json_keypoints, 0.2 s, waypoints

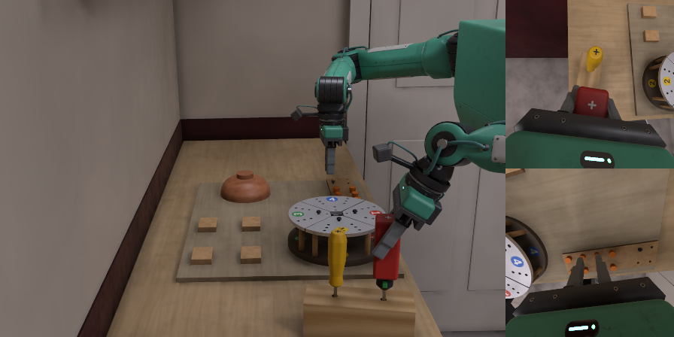R 453 -188 112, 2 6 -100, -6 -100 -6, 23. L 476 403 176, 48 -12 -87, -25 -97 -1, 42. Base. Camera 743 1322 635, -5 -95 -32, -100 6 -2
{"right": {"points": [451.4, -195.0, 231.8, 454.7, -167.1, 113.2, 452.1, -209.6, 110.8]}, "left": {"points": [418.6, 417.5, 280.5, 468.4, 372.9, 176.2, 484.2, 432.8, 176.5]}, "base": [0.0, 0.0, 0.000]}

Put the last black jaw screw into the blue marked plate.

{"right": {"points": [434.8, -252.3, 216.4, 437.8, -227.6, 97.0, 435.2, -270.2, 95.8]}, "left": {"points": [418.5, 417.2, 280.9, 469.5, 377.3, 176.6, 482.6, 427.2, 176.7]}, "base": [0.0, 0.1, 0.000]}
